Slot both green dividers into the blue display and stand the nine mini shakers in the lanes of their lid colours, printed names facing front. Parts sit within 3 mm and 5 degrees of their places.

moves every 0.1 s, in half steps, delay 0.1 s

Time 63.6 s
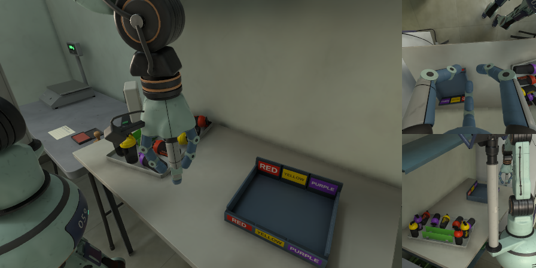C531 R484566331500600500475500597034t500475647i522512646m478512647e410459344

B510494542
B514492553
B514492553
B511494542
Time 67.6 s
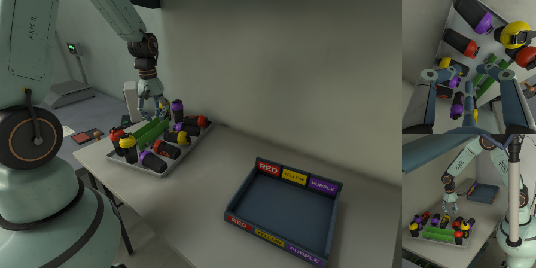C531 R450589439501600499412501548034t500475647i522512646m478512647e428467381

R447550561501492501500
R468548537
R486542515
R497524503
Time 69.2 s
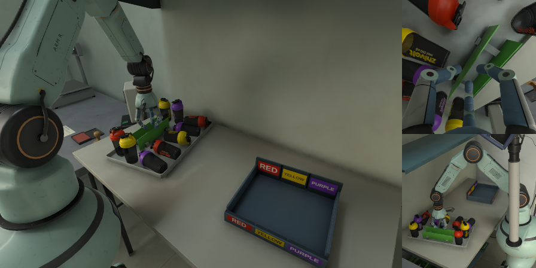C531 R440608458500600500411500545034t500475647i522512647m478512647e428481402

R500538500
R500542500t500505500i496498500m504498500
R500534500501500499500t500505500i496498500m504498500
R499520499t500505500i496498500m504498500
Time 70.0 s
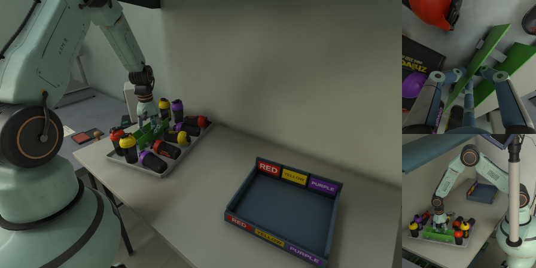C531 R440617458500600500411500545013t500487647i513508647m487508647e429486406

Rt500505500i495498500m505498500
Rt500500499i495497500m505497500
Rt500499499i495497499m500500499
Ri494496499
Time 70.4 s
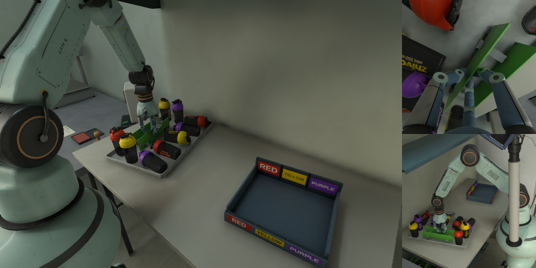C531 R440617458500600500411500545006t500489647i509506648m491506648e429486406

Rt500506498i495496497m506496497
Rt500514494i486491490m516490491
Rt500520489i479487482m523486484
R500496500t500519489i478486482m523486483
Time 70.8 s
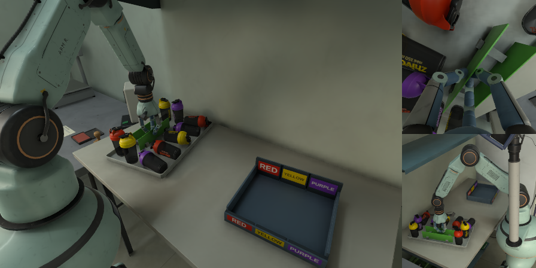C531 R440617458500600500411500545000t500490646i505504646m494504646e429486406

R500476500t500519489
R501450499
R509426492
R521414481
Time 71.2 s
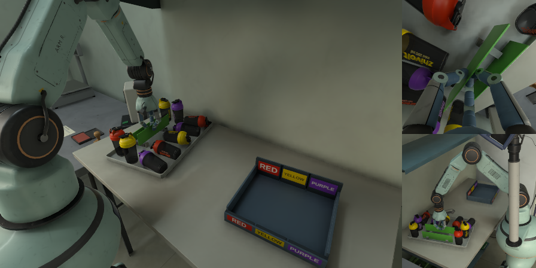C531 R440610458500600500411500545000t500491646i505504646m495504645e428483403

R543426458500502500500
R564452434
R579476421499502501500
R587492414499504501500
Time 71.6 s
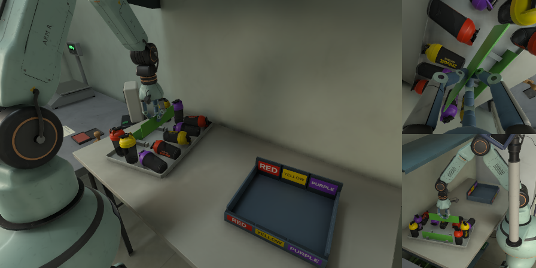C531 R451596447500600501411500546000t500491646i505504646m495504645e430473390

R590498411
R588498413499504499500
R590498411
R590498411499502499500
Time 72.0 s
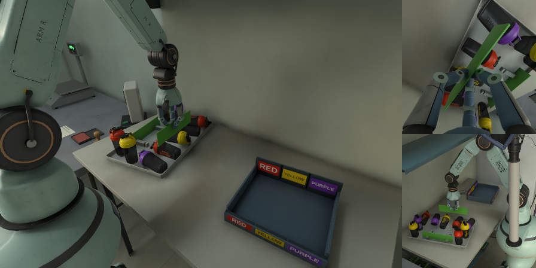C531 R470596428499600501413499549000t500491646i505504646m495504645e437469380

R590498411499502499500
R588498413499504499500
R588498413499504499500
R590500411
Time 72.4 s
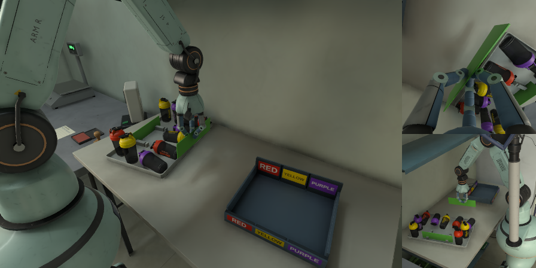C531 R490595408500600501414499550000t500491646i505504646m495504645e444468372

R590500411499502499500
R591498413499504499500
R591498413
R590502411499504499500
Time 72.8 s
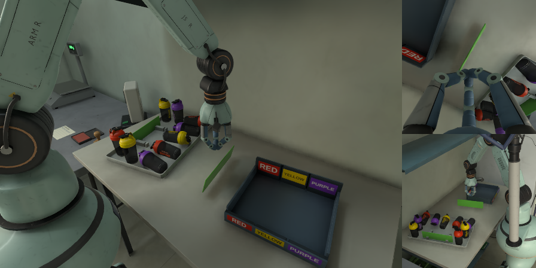C531 R509595389500600501415499552000t500493645i505502646m495503645e453470364

R590502411
R573500429499502499500
R536500465
R509500492
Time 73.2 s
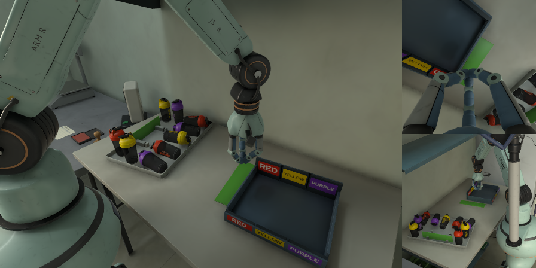C531 R526595372500600501416499554000t500493645i505502646m495503645e462474357

hold
R500500500500500500500t500514492i482490486m518490487
R497500511500514500500t500510494i486492489m513492490
R491500529500534500500t500499498i498499496m501499497
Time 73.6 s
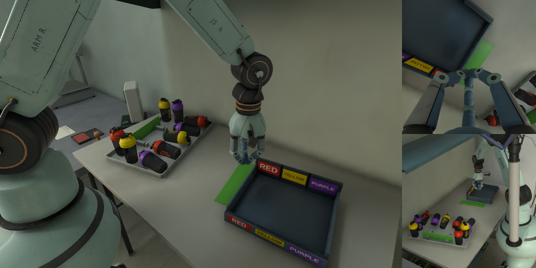C531 R526595372500600501416499555000t500493645i506503646m495503645e463474357

R486500547500550500500t500489500i510505500m490505500
R483500559499562501500t500487501i512507501m487507502
R484504554499560501500t500490502
R489510542500548500500m494503502
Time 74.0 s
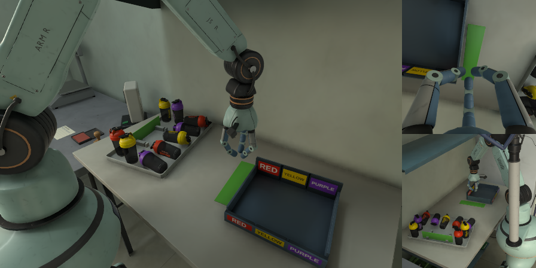C531 R523595383500600500444500583017t500482646i514507645m486507645e462474361

R493524525501530499500i502501501
R498540510500512500500
R500550503t500501500
R500554500i499500500m501500500
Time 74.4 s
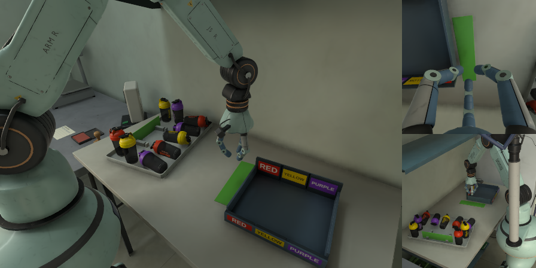C531 R522601387500600500460500592024t500480647i518509647m482509647e463477365

R499554499
R499554499i499500500
R499554501i499500500
R500554500
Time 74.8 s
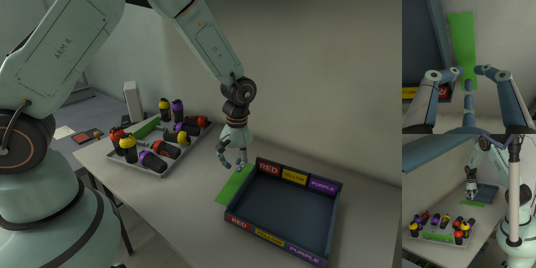C531 R521613387500600500460500592023t500481647i517509647m483509647e469483367

R500548500
R500540500
R500526500
hold
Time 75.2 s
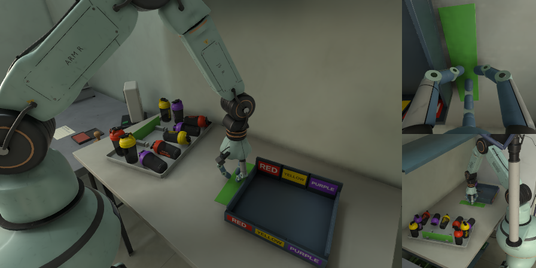C531 R521623388500600500460500592022t500481647i517509647m483509647e474489369

hold
hold
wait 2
R500502500
hold
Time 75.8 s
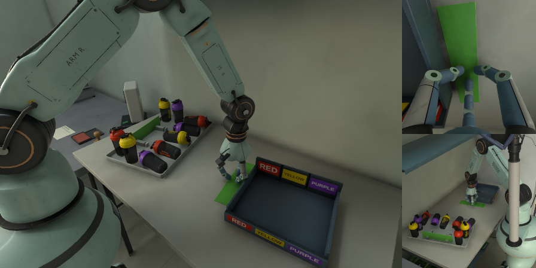C531 R522624388500600500460500592022t500481647i517509647m483509647e475490370

R500504500
hold
R500502500
R500502500
hold
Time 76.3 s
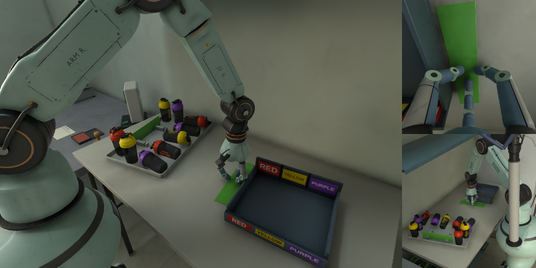C531 R522624388500600500460500592022t500481646i517509647m483509647e475490370

R500502500
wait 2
R497502500m501501500
R491502505
R484502509
R482502510
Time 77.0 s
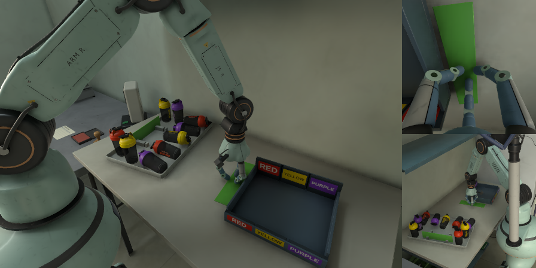C531 R520624388500600500460500592021t500481646i516509646m484509646e475490370

R482502510
R481502512
R481502512
R482502510
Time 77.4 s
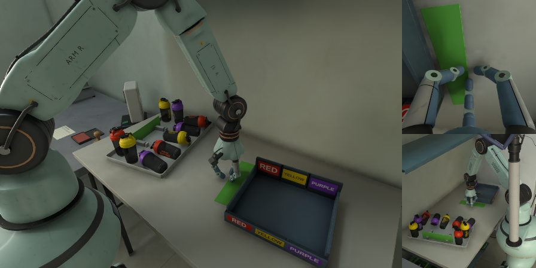C531 R516624390500600500460500592021t500481646i516509646m484509646e473489372

R487502509
R491502505m499500500
hold
hold
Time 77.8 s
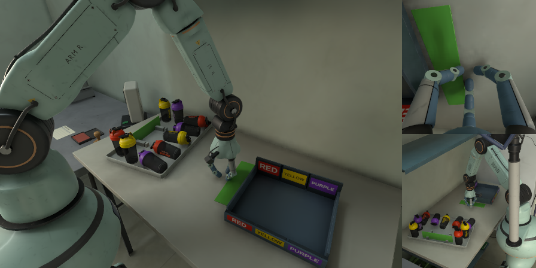C531 R514624392500600500460500592022t500481646i516509646m484510646e472488373

Rt500497500i503502500m497501500
Rt500484500i513508500m487507500
Rt500470500i523513500m478513500
Rt500466499i520512500m480512500
Rt500472498
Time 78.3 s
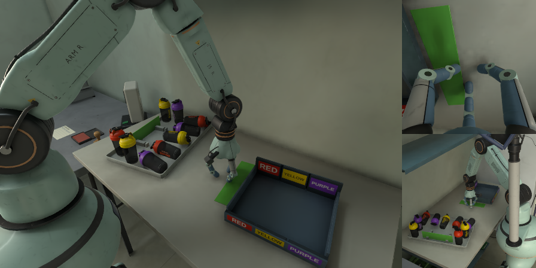C531 R514625392500600500460500592047t500467646i527516647m473516647e472488373

Rt500491499
Rt500506501i502501500m498501500
Rt500511502
Rt500508501
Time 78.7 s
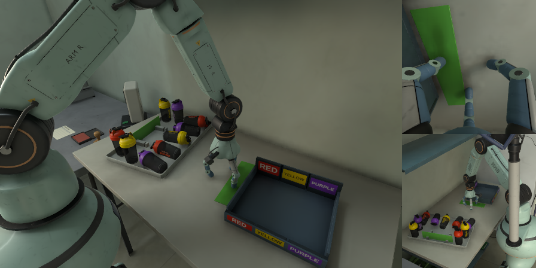C531 R514625392500600500460500592081t500446646i539523647m461523647e472489373

R500482500
R500458500t500502500
R501450499500510500500
R500460497500522500500
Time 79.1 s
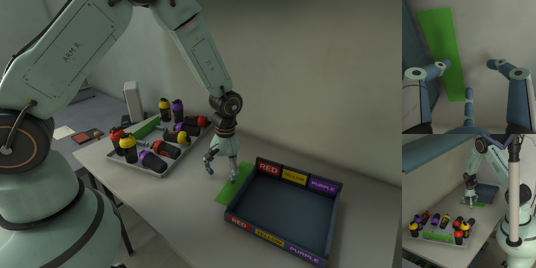C531 R514620392500600500460500592076t500453647i540523647m460523647e470486372

R499476493499540501500
R499490490496558501500
R499498487496570501500
R499500487496576501500
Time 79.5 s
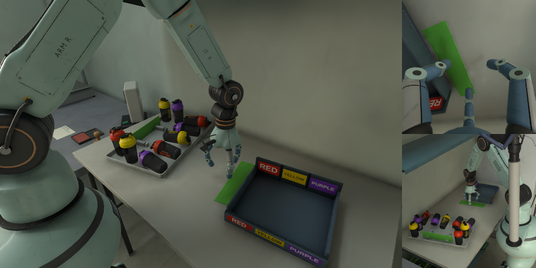C531 R514614390499600498488501599076t500454647i540523647m460523647e467482370

R499502487494572500500
R499504490494562500500
R499510493497546500500
R500520494497526500500
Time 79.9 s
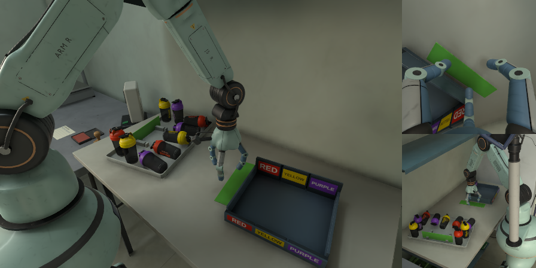C531 R513615388498600496540505592076t500454647i540523647m460523647e468483370

R500518497497512500500
R500508500500504500500
hold
hold
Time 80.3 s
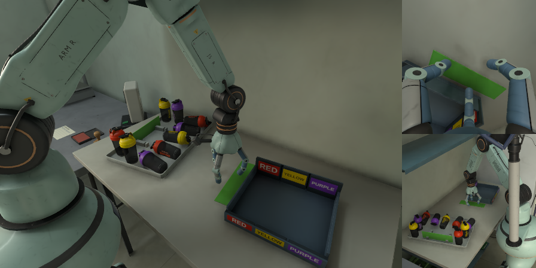C531 R514618387497600495551506586076t500454647i540523647m460523647e469484370

R516502523
R531504550
R538506560
R541506560
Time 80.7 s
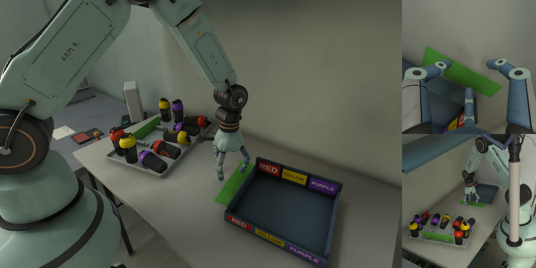C531 R517618392497600495551506586076t500454647i540523647m460523647e471487373

R545508553
R547510541
R546512512
R542516489
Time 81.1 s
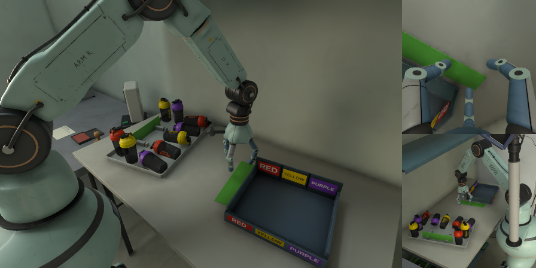C531 R526620403497600495551506586076t500454647i540523647m460523647e475495378

R526522484
R509524492
R501516499
hold
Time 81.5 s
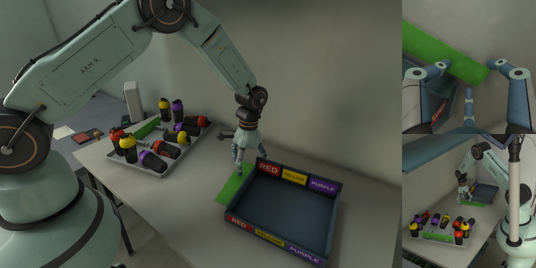C531 R532624401497600495551506586076t500454647i540523647m460523647e479500377

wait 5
Ri500501500
hold
Rm499500500
R500502500
hold
R497502500
R491502502500494500500
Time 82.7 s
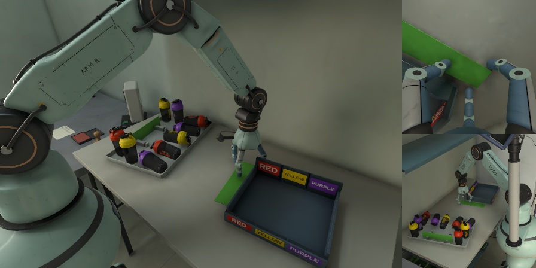C531 R532625402497600495551506586076t500454647i540523647m460523647e479500377

R484502506500488500500
R475502509500484500500
R471500510499482501500m501500500
R471500507499482501500
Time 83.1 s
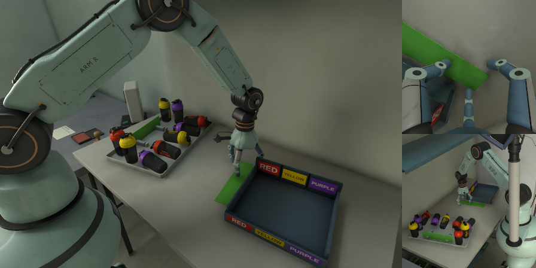C531 R529625402498600495545505589077t500454647i539524646m458523646e478499378

R471502507500480500500
R471502507500480500500i501499500m503500500
R470500505499482501500
R470500503499482501500m504500500
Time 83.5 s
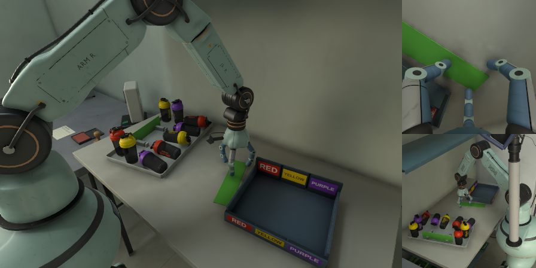C531 R523625404499600495531505595077t500454647i539523646m458523646e475496380

R474502501500482500500
R480502502500486500500
R484500501500490500500m503499500
hold
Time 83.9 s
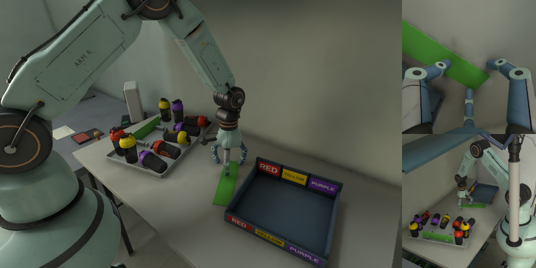C531 R517625404499600494520506598076t500454647i540523646m460524647e472494381

R497502500
hold
hold
R503486492i500501500
R505476482
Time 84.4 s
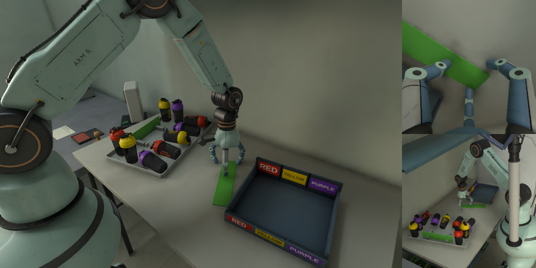C531 R516625405500600494518505598076t500454647i540522646m460523647e472493381

R499480463499502501500m500499500
R490494444500506503500m499500500
R488498436
R488500436499506501500m499501500
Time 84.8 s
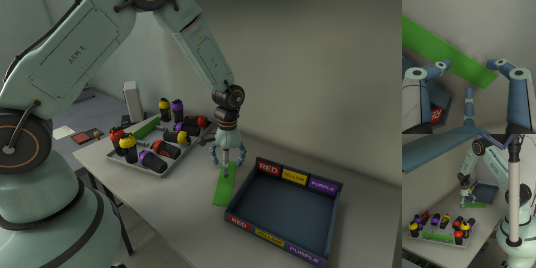C531 R516621397499600494519506598075t500454647i540523646m462522647e471489376

R489502443499506501500
R490506456
R494514473500502500500m499500500
R498520489
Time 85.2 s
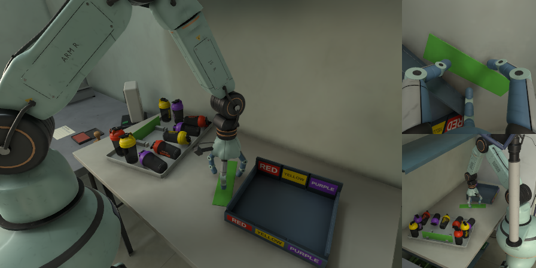C531 R514622385498600494523506597075t500454647i540523646m461523647e471486370

hold
R500504500
hold
hold
R500502500
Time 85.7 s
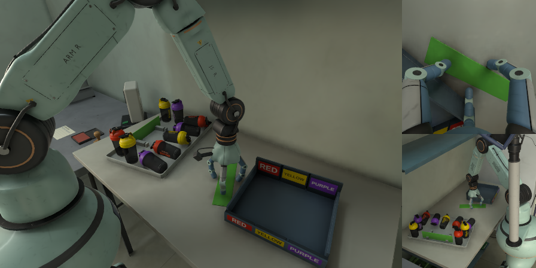C531 R513624383498600494523506597076t500454647i540523646m460523646e473488370

hold
R500502500
hold
R500502500
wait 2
Rt500512500i490494500m510494500
hold
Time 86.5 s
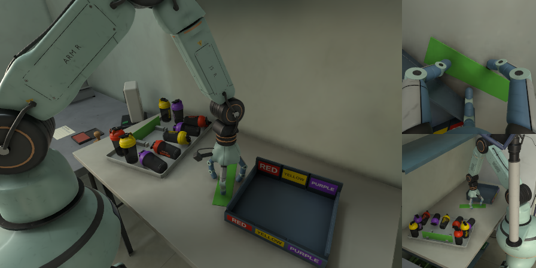C531 R513625383498600494523506597076t500454647i540523646m460523646e473488370

Rt500512500i490494500m510494500
Ri491494500m510495500
Rt500505500i496497500m504498500
Rt500501500i499499500m501500500
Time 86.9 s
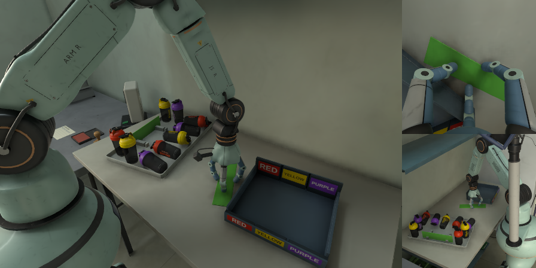C531 R513625383498600494523506597052t500468647i530517647m469517647e473488370

Rt500503499i494497498m506498498
Rt500507497i489494496m511495496
Rt500510496i485492494m515492494
Rm515493495
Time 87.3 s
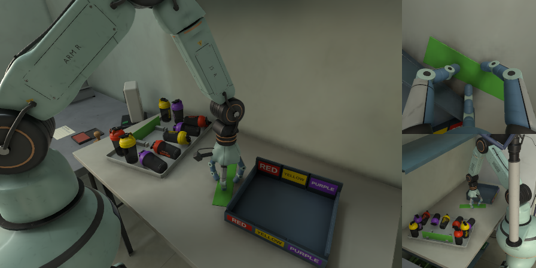C531 R513625383498600494523506597047t500474645i530515647m469515646e473488370

Rt500504499
Rt500501500
hold
hold
hold
Rm515497496
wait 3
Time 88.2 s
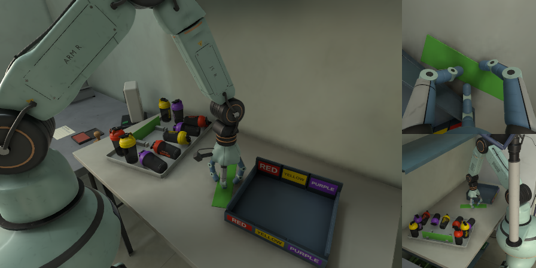C531 R513625383498600494523506597041t500479643i530512646m470512646e473488370

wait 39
R500492500
R500484500
R500480500
R500480500
